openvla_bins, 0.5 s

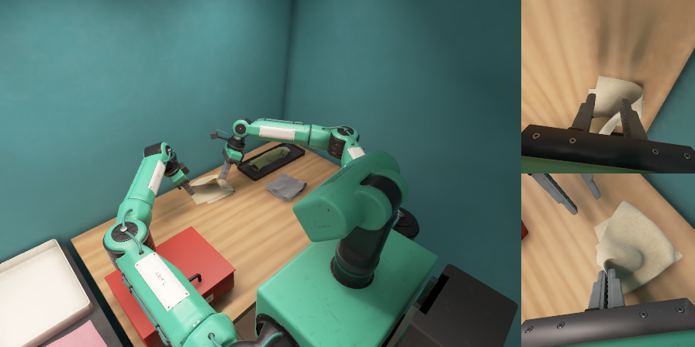R -149 9 1209, -39 87 29, -29 -42 86, 2. L -273 58 1164, 32 58 75, -55 -53 65, 36. Base. Camera 841, 3 -79 -61

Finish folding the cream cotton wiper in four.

128 129 128 128 128 128 7 136 131 139 124 123 134 84 128 128 128
